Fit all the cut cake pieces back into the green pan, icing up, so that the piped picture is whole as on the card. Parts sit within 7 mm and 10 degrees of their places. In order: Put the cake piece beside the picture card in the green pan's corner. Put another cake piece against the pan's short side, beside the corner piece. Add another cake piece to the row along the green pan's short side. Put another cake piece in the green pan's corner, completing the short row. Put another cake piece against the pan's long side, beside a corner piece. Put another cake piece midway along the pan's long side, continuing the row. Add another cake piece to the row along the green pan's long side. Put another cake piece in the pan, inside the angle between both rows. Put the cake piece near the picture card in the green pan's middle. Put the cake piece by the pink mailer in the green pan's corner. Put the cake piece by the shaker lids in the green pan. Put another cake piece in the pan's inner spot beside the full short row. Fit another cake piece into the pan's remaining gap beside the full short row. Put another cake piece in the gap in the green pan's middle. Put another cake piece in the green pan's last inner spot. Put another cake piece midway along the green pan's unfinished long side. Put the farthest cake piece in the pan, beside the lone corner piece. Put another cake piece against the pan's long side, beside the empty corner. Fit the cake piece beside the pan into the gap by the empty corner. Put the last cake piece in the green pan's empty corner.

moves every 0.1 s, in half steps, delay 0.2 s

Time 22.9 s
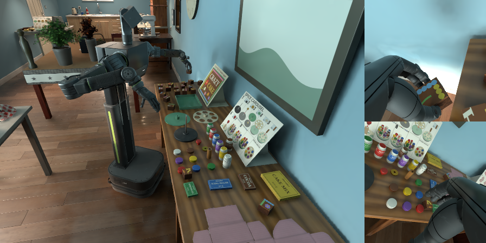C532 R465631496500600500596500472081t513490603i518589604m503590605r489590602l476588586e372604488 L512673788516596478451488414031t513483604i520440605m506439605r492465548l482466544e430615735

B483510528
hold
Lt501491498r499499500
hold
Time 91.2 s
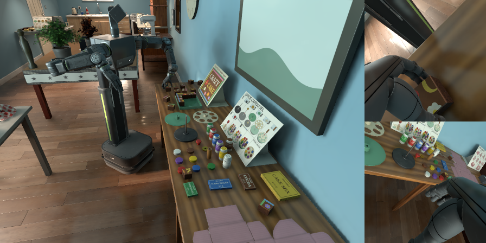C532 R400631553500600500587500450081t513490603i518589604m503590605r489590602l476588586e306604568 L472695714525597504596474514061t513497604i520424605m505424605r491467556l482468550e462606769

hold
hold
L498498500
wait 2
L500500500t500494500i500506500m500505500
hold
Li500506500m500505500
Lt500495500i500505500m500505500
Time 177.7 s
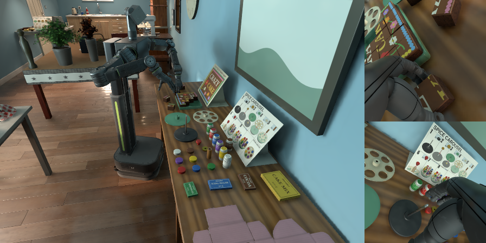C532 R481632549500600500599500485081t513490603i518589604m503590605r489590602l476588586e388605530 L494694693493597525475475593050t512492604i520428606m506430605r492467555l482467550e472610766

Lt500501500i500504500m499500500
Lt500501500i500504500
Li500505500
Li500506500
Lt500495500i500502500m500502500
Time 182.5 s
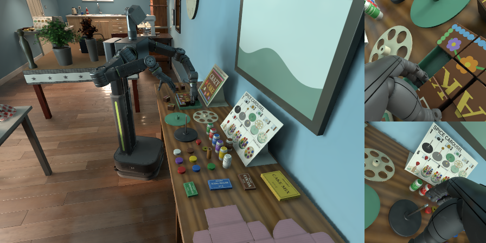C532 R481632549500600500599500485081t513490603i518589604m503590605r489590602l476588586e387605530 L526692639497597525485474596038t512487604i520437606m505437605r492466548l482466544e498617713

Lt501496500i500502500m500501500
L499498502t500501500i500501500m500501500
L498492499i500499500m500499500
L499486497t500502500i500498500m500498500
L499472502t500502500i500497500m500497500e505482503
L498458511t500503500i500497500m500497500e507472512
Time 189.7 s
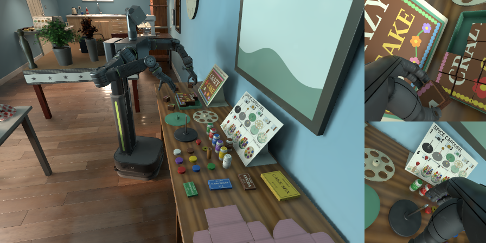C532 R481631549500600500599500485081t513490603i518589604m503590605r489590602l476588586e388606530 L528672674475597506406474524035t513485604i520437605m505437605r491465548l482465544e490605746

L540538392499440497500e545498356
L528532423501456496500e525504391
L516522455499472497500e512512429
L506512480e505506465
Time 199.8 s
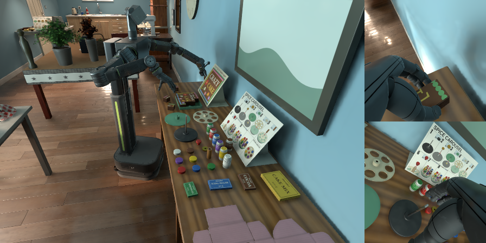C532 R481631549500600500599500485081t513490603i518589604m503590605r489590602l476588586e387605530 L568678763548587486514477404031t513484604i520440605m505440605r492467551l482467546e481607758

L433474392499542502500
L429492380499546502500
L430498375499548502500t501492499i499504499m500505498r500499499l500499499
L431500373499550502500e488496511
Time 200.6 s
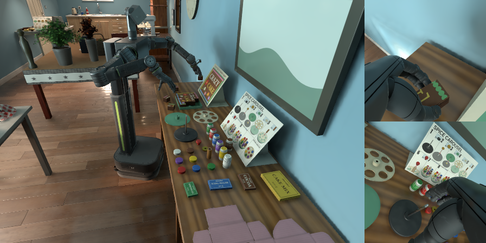C532 R481631549500600500599500485081t513490603i518589604m503590605r489590602l476588586e387605530 L547671726536587467468478408030t513483604i519440605m506441605r492466548l482465544e472602767

L447498368500550500500
L448500366499550502500
L451498365499550502500
L454498365497548501500e546510447
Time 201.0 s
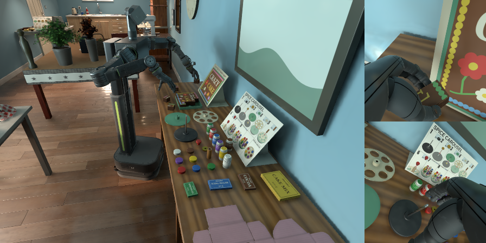C532 R481631549500600500599500485081t513490603i518589604m503590605r489590602l476588586e388605530 L538671703525587458443478421030t513483604i519440605m506441605r491465548l482465544e477604762

L457498364498548499500e550504440
L460500364498548499500e553506429
L462500363500548500500e553506422
L465498363500548500500e550508416
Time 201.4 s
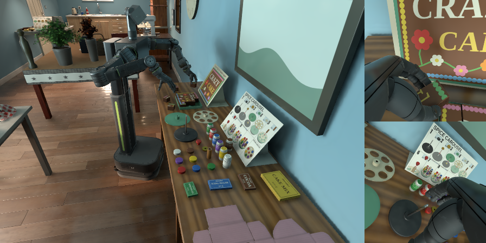C532 R481631549500600500599500485081t513490603i518589604m503590605r489590602l476588586e387605530 L530671679512587452423478440030t513483604i519440605m506441605r491465548l482465544e486605752

L468498362499548502500e546508411
L470504359497548501500e542512403
L475514359498548499500e537514399
L477526366498544499500e529520397
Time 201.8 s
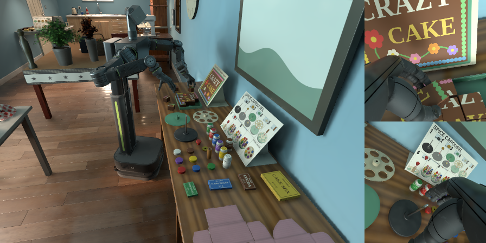C532 R481632549500600500599500485081t513490603i518589604m503590605r489590602l476588586e387605530 L523672651495587451408477468030t513483604i519440605m506441605r491465548l482465544e494606737

L482536381498540499500e521522401
L487534409498530499500
L490528440498520499500
L496516471498510499500
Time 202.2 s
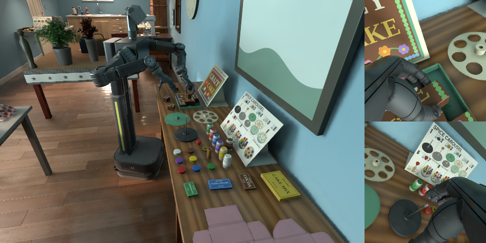C532 R481632549500600500599500485081t513490603i518589604m503590605r489590602l476588586e387605530 L520677631485587454403477490030t513483604i519440605m506441605r491465548l482465544e499610719

L497508491
hold
L499500502
hold
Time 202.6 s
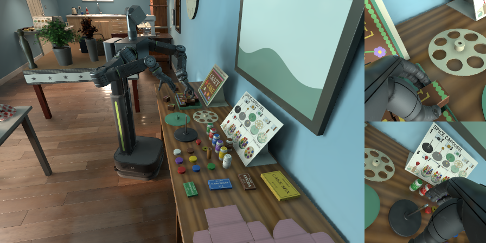C532 R481632549500600500599500485081t513490603i518589604m503590605r489590602l476588586e387605530 L519680626482587454403478496030t513483604i519440605m506441605r491465548l482465544e499612716

L499502502
L501514503500502500500
L499528504
L500532507
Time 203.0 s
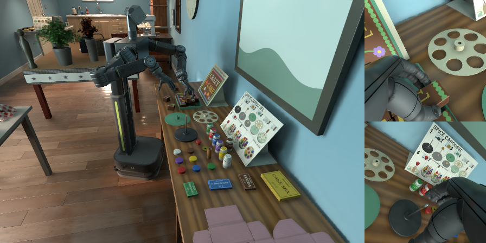C532 R481632549500600500599500485081t513490603i518589604m503590605r489590602l476588586e387605530 L519681625482587454403478496030t513483604i519440605m506441605r491465548l482465544e499612716

L498530511500502500500
L498520511
L497514508
L498516503
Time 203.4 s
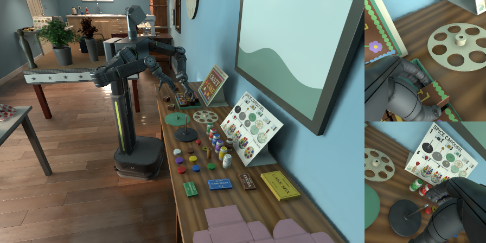C532 R481632549500600500599500485081t513490603i518589604m503590605r489590602l476588586e387605530 L519686627481587455403477498030t513483604i519440605m506441605r491465548l482465544e498615716

L499520502
L494522501e497510493
L493520500e498508492
L493514500
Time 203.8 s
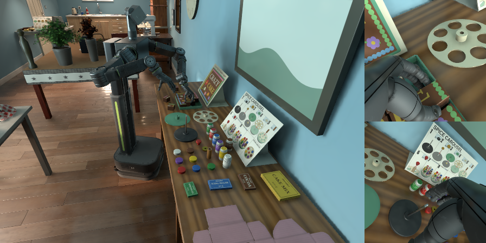C532 R481632549500600500599500485081t513490603i518589604m503590605r489590602l476588586e387605530 L519689627481587455403477498030t513483604i519440605m506441605r491465548l482465544e497617716

L494508501
hold
L496504502
hold
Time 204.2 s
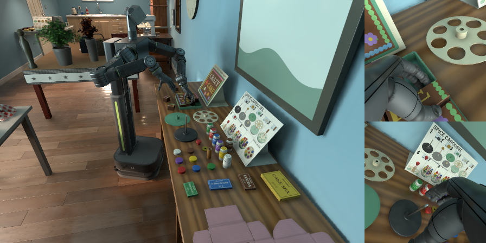C532 R480632549500600500599500485081t513490603i518589604m503590605r489590602l476588586e387605530 L518691626481587455403477498030t514483604i519440605m506441605r491465548l482465544e497618715

hold
hold
L499500502t499494499i500502500m500503499r500499500
L501498503t500498500i500501500m500501500r500499500
L502492504t500501500i500499500m500499500r500501500
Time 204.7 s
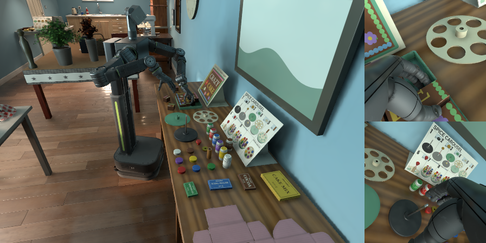C532 R481632549500600500599500485081t513490603i518589604m503590605r489590602l476588586e387605530 L518691626481587455403477498030t514483604i519440605m506441605r491465548l482465544e497618715

L502486504t500502500i500499500m500499500r500501500
L499472502t500502500i500498500m500498500
L491458503500498500500t500503500i500497500m500497500
L478436511506492502500t500507500i500492500m500491500r500500502l500500502
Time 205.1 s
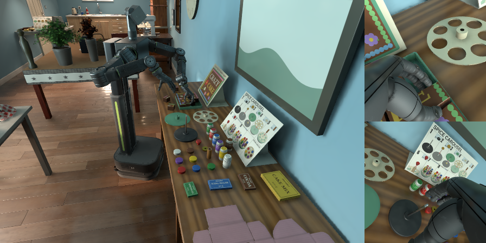C532 R481632549500600500599500485081t513490603i518589604m503590605r489590602l476588586e387605530 L519690627481587455403477498033t514485604i520439605m506439605r491465548l482465544e497617716

L460420524515484503500t499512500i500487500m500486500r500501505l500500503e511450505
L434432540527472506500t499511500i500487500m500487500l500501503e513442487
L410456555538462511500t499508500e515434464
L391480564545454516500r500500502l501502503e514426437
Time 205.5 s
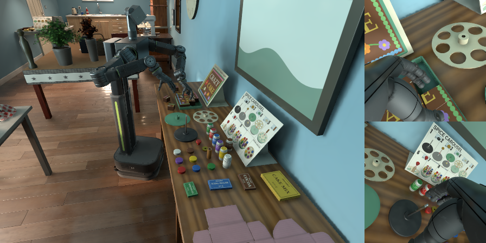C532 R481632549500600500599500485081t513490603i518589604m503590605r489590602l476588586e387605530 L511677631484591461404476484058t513496605i520425605m506425605r491466552l482466547e499610717

L384494571549448521500r500500502e512404411
L382508577551446525500m500499500e501406402
L386520579549446528500r500500502l500500501e495426407
L392534577545450530500l500500501e490454416
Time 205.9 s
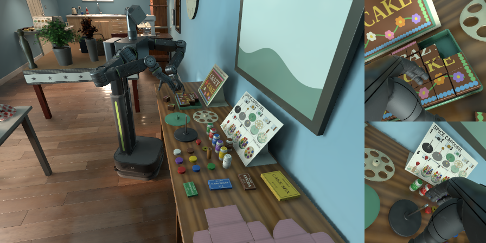C532 R480632549500600500599500485081t513490603i518589604m503590605r489590602l476588586e387605530 L493677642482596478415474454063t513499605i520423605m506423605r491467554l482467549e501596705

L402544569540454530500e488472424
L425544553529464525500e489498442
L449536536519474518500
L471522521510486510500
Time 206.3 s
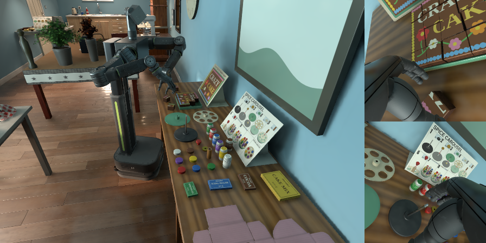C532 R481632549500600500599500485081t513490603i518589604m503590605r489590602l476588586e388605530 L475684654469595494438475426063t513499605i520423605m506423605r491467556l482467550e499590692

hold
hold
hold
hold
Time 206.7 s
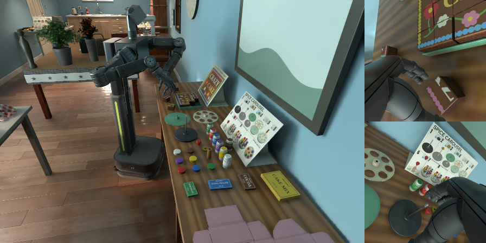C532 R481632549500600500599500485081t513490603i518589604m503590605r489590602l476588586e387605530 L473686656466594496442476423063t513499605i520423605m506423605r491467556l482467550e499592690

hold
hold
L498500503
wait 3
L501520503
L502540504502500501500
L501548503
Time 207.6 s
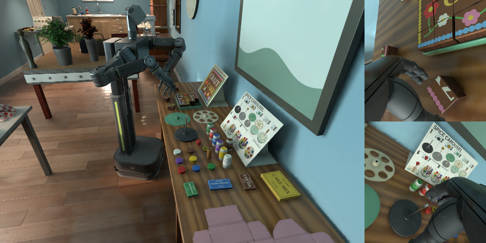C532 R481632549500600500599500485081t513490603i518589604m503590605r489590602l476588586e387605530 L473687656466594496442476423063t513499605i520423605m506423605r491467556l482467550e499592690

L501540503
L499524502
hold
L499502502498500499500
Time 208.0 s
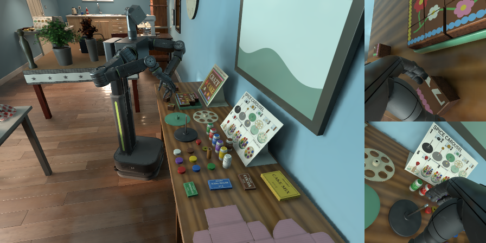C532 R481632549500600500599500485081t513490603i518589604m503590605r489590602l476588586e387605530 L473694656465594497442476422063t513499605i520423605m506423605r491467556l482467550e499598689

hold
hold
Lt500498500i500503500m500503500
Lt500495500i500505500m500505500
hold
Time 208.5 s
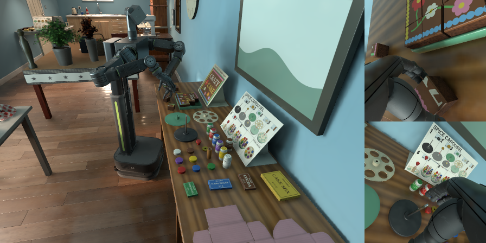C532 R481632549500600500599500485081t513490603i518589604m503590605r489590602l476588586e387605530 L473695656466594496442476423063t513499605i520424605m506423605r491467556l482467550e499598689

Lt500495500i500505500m500505500
Lt500496500i500505500m500505500
Lt500496500i500505500m500505500
Lt500496500i500505500m500505500
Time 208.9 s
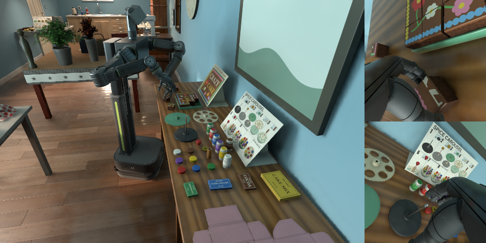C532 R481632549500600500599500485081t513490603i518589604m503590605r489590602l476588586e387605530 L473695656466594496442476423051t513493605i520430605m506430605r491467556l482467550e499598689

Lt500501500i501500500m499500500
Lt500495500i500502500m500501500r500500499
Lt500491500i500503500m500503500r500500497l501500498
L499496502
L499476502t500491499i500505499m500505499
L499452502r500500498l500500498
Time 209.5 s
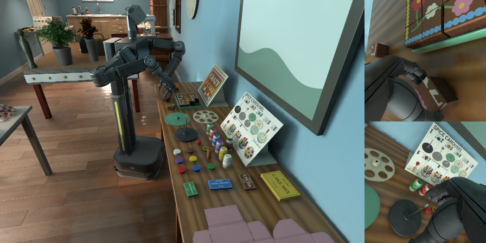C532 R481632549500600500599500485081t513490603i518589604m503590605r489590602l476588586e387605530 L473695656466594496442476423047t513491605i520432605m506432605r492467554l482467549e499598689

L502420501500504500500t501492499i499506499m500506498r500500498e499422504
L509400501500510500500i499505500m500505499r500500498l500500498e491398499
L522400496500524500500e485392497
L537418491500540500500r500500498l501499498e481404497
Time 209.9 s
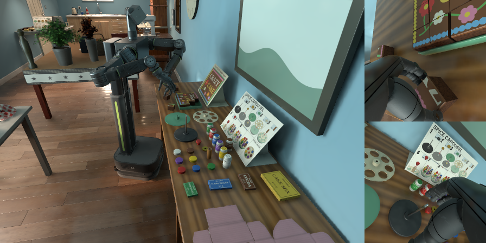C532 R481632549500600500599500485081t513490603i518589604m503590605r489590602l476588586e387605530 L474683656466594497440476424044t513490604i520433605m506433605r492467551l482467546e499587690

L553448485500556500500e481430492
L566476482500568500500e487458494
L573492482500574500500e497486505
L576498481500576500500t500491500i500505500m499505500r500499499l500499499e503500514
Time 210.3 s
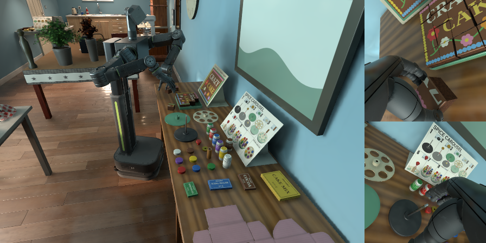C532 R480632549500600500599500485081t513490603i518589604m503590605r489590602l476588586e388605530 L482672654466594507420475445043t513489604i520434605m506434605r492467550l483467545e496574689

L574498483501576498500
L573500482499576497500e508508527
L573500482498576499500e516530547
L573500482498576499500t500492499r500499499l500499499e522548563
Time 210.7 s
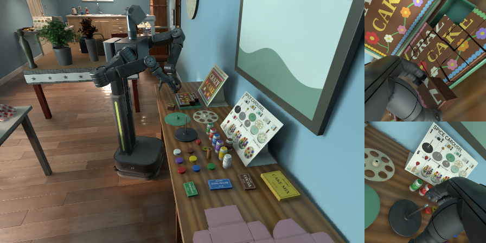C532 R481632549500600500599500485081t513490603i518589604m503590605r489590602l476588586e388605530 L494672651471594520405475480042t513489605i520434606m505434606r492466549l482466544e496573692

L574500483498576499500e520552567
L573500485497576498500e516554569
L573500485497576498500e511552558
L573500485497576498500
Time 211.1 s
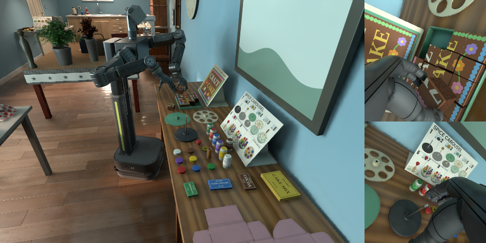C532 R481632549500600500599500485081t513490603i518589604m503590605r489590602l476588586e387605530 L507672648483593531406475524041t513488605i520434606m505435606r492465548l482465543e500581703

L573500485497576498500
L572502483498576499500
L573508485498576499500
L572516486497576498500e502514501
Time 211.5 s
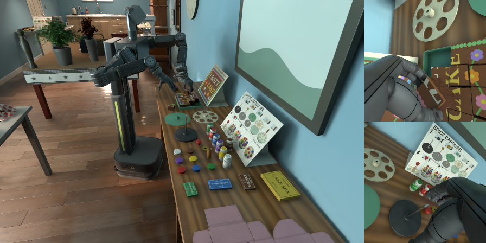C532 R481632549500600500599500485081t513490603i518589604m503590605r489590602l476588586e387605530 L520672645498594535427475564041t513488605i520435606m505435606r492465548l482465543e500585709

L569528487497572498500
L563536489497564498500
L547536491497548498500
L532530495497534498500
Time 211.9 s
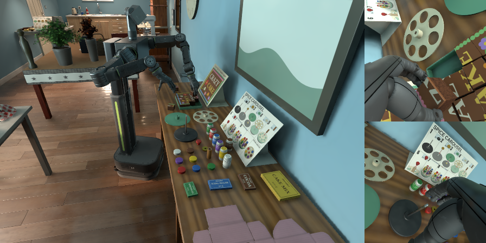C532 R481632549500600500599500485081t513490603i518589604m503590605r489590602l476588586e387605530 L535676641515594532466475591041t513488605i520435606m505435606r492465548l482465543e501589709

L516520498
hold
hold
hold
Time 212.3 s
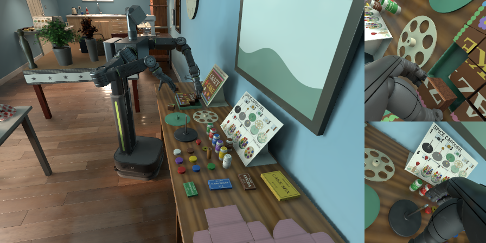C532 R481632549500600500599500485081t513490603i518589604m503590605r489590602l476588586e387605530 L539680640520594528480476595041t513488605i520435606m505435606r492465548l482465543e501594708

hold
L499514502500502500500
L498528499
L494532498
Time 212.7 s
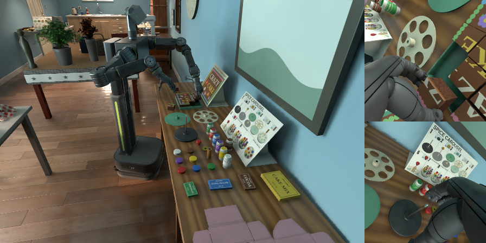C532 R481632549500600500599500485081t513490603i518589604m503590605r489590602l476588586e387605530 L539682640520594528480476595041t513488605i520435606m505435606r492465548l482465543e501595708

L491528499
L490518500e499522502
L492514502e500524500
L496516502e499522497
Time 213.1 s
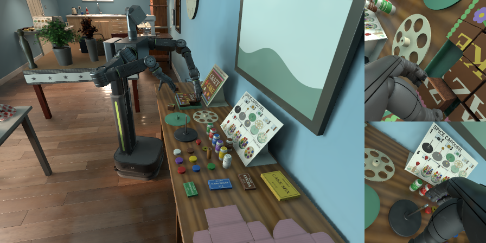C532 R481632549500600500599500485081t513490603i518589604m503590605r489590602l476588586e387605530 L538686640520594528481476595041t513488605i520435606m505435606r492465548l482465543e501599707

L498520503500500500500e499522494
L498522506
L497520508
L497514508
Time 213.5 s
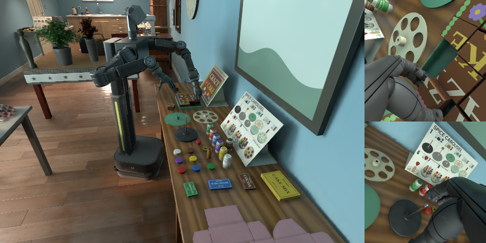C532 R481632549500600500599500485081t513490603i518589604m503590605r489590602l476588586e387605530 L538690640520594528481476595041t513488605i520435606m505435606r492465548l482465543e501602707

hold
L497506505
hold
hold
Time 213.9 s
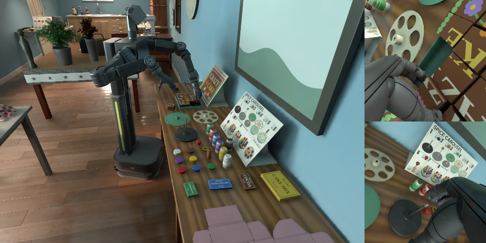C532 R480632549500600500599500485081t513490603i518589604m503590605r489590602l476588586e387605530 L538692641520594528481476595041t512489604i520435606m505435606r492465548l482465543e501604707

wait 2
E498500
E481500
E452500
E419500
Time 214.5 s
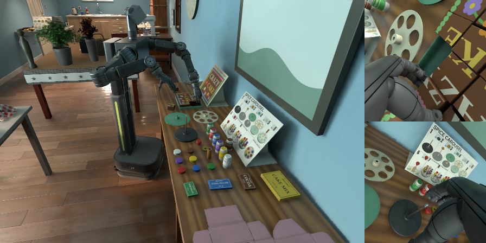C532 R481632549500600500599500485081t513490603i518589604m503590605r489590602l476588586e387605530 L538692641520594528481475595041t512489604i520435606m505435606r492465548l482465543e501604707

Lt503492499i499504499m501504498r499499500 E397500
E394500
E411500
E443500
